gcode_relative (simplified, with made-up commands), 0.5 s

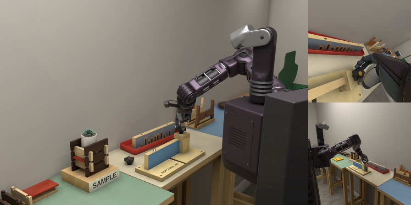R 503 -51 123, 1 0 -100, 85 -53 0, 19, tips 1 28 102, 24 59 105, 5 61 105, -8 34 49, -18 34 44. Base. Camera -636 802 641, 81 -51 -28, -53 -85 1

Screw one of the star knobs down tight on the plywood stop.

G91 G1 X0.1 Y-1.0 Z0.4 A-0.2 B-0.2 C-0.8 S5.4
M100 (thumb) 3.2 2.7 -1.7
M100 (index) 0.3 -2.0 -0.9
M100 (middle) 0.5 -1.1 -0.4
M100 (little) -0.4 1.2 0.0
M100 (base) 0.0 -0.1 0.0
